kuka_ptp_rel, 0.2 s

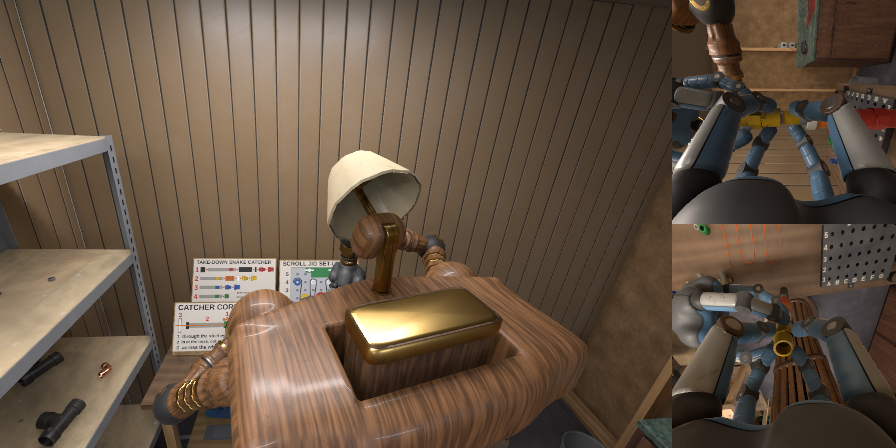R joints 36 89 -66 139 107 -107 -97, 404 -83 413, 0 0 -100, -92 -39 0, 38, tips 0 -29 178, 29 0 178, 0 29 179, -29 0 179. L joints 56 47 -92 118 132 -65 -25, 408 -74 351, -50 -86 0, -62 36 -70, 34, tips 0 23 177, 28 1 178, 0 -30 178, -25 -2 178. Torso joints 433. Base. Camera -453 298 1127, 86 -33 -39, -33 -94 5

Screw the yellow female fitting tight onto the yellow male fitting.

R: PTP_REL {A1 -0.57, A2 -1.58, A3 0.81, A4 0.04, A5 -0.35, A6 -1.61, A7 -10.41}
R: GRIP(37.3)
L: GRIP(19.0)
